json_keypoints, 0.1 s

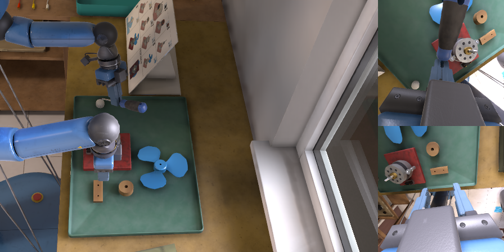R 354 -193 206, 0 18 -98, -1 -98 -18, 50. L 394 94 160, 17 -35 -92, -66 -73 16, 5. Base. Camera 353 -1001 1399, 16 62 -77, 99 -10 13
{"right": {"points": [354.2, -214.3, 324.3, 353.8, -158.6, 212.4, 353.5, -227.8, 200.0]}, "left": {"points": [374.6, 135.9, 270.4, 386.3, 84.6, 161.8, 402.7, 102.6, 157.9]}, "base": [0.0, 0.0, 0.000]}

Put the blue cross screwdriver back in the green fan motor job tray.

{"right": {"points": [335.2, -226.9, 304.0, 334.9, -187.0, 185.6, 334.5, -257.2, 182.7]}, "left": {"points": [356.7, 129.0, 256.7, 368.8, 99.5, 140.5, 374.6, 118.5, 138.0]}, "base": [0.1, -0.2, 0.000]}
